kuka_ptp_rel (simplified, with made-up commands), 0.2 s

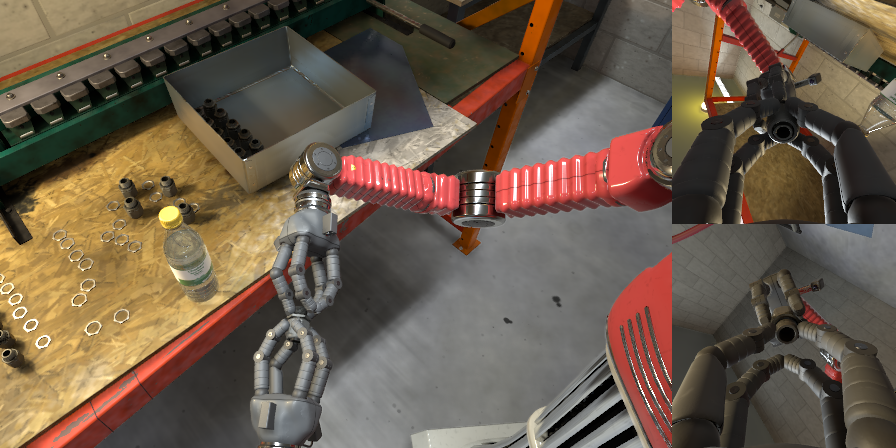R joints 35 28 -8 85 -75 85 -18, 559 -162 186, 11 97 -20, -72 -6 -70, 17, tips 19 -13 145, 18 20 147, -18 5 146, -18 -5 146. L joints 48 -9 -12 46 -77 85 27, 576 -131 166, -17 -97 17, 88 -23 -41, 4, tips 20 8 147, 18 -12 146, -18 -10 147, -18 9 146. Torso joints 548. Camera 532 183 816, -3 -62 -79, -100 7 -1

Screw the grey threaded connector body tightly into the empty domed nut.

R: PTP_REL {A1 1.07, A2 0.69, A3 -1.72, A4 -2.22, A5 2.70, A6 -1.31, A7 21.40}
R: GRIP(2.9)
L: PTP_REL {A1 -0.15, A2 -0.22, A3 0.41, A4 0.22, A5 -0.47, A6 0.06, A7 -23.10}
L: GRIP(0.0)
